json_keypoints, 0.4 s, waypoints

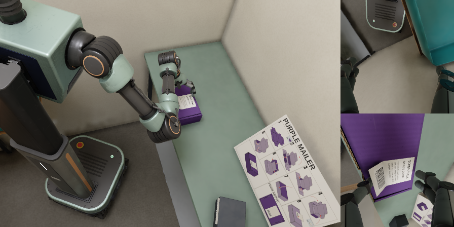R 333 -474 105, -2 -42 -91, 57 -75 34, 83, tips 0 -56 145, 12 45 147, -12 45 147. L 257 225 79, 8 -8 -99, -13 99 -8, 126, tips 0 87 139, 12 -86 139, -12 -85 140. Base. Camera -380 -536 1136, 50 8 -86, 31 -95 10
{"right": {"points": [334.7, -423.4, 213.8, 303.6, -435.0, 87.5, 362.1, -512.8, 122.5], "thumb": [0.0, -55.9, 145.2], "index": [11.5, 44.6, 146.6], "middle": [-11.5, 44.5, 146.7]}, "left": {"points": [247.6, 234.0, 198.0, 247.6, 297.1, 72.5, 266.0, 152.7, 84.9], "thumb": [0.0, 86.6, 138.7], "index": [11.5, -85.5, 139.2], "middle": [-11.5, -85.1, 139.9]}, "base": [0.0, 0.0, 0.000]}

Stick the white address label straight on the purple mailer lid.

{"right": {"points": [350.6, -445.4, 214.7, 310.6, -444.7, 92.6, 364.8, -516.8, 108.8], "thumb": [0.0, -43.6, 145.8], "index": [11.5, 45.2, 146.5], "middle": [-11.5, 45.4, 146.6]}, "left": {"points": [248.2, 233.5, 197.5, 248.2, 296.6, 72.0, 266.6, 152.2, 84.4], "index": [11.5, -85.6, 139.1], "middle": [-11.5, -85.2, 139.9]}, "base": [0.0, -0.1, 0.000]}
